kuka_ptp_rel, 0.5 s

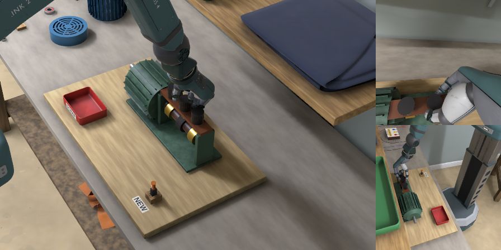R joints 4 63 92 2 56, 653 -1 1018, 3 50 -87, 61 -70 -37, 19, tips 15 23 124, 15 71 126, 6 43 74. Torso joints 937. Camera -200 -739 1979, 56 48 -68, 67 -74 3

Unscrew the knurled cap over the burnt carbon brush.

PTP_REL {A1 -0.35, A2 1.36, A3 -5.98, A4 8.84, A5 -15.91}
GRIP(0.0)
SET_thumb({thumb_x 1.4, thumb_y 19.4, thumb_z -6.3})
SET_index({index_x 2.6, index_y -18.5, index_z -6.2})
SET_middle({middle_x 0.6, middle_y -0.1, middle_z -2.6})
